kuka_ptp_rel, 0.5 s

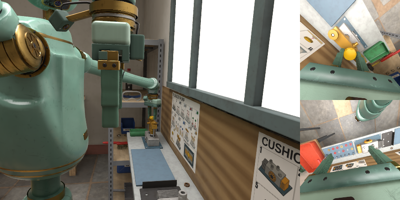R joints 17 137 -17 130 150 -77 39, 276 -401 414, 0 0 -100, 0 100 0, 110. L joints 66 68 -75 71 110 -90 69, 454 534 167, 1 0 -100, -63 78 -1, 36. Torso joints 435. Base. Camera 299 -715 480, 11 98 -16, 99 -10 3

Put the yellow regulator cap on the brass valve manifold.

R: PTP_REL {A1 0.04, A2 -0.03, A3 -0.06, A4 -0.02, A5 -0.02, A6 -0.01, A7 -0.03}
L: PTP_REL {A1 -3.41, A2 -0.47, A3 5.24, A4 -0.33, A5 -0.66, A6 -1.98, A7 -54.74}
L: GRIP(26.0)
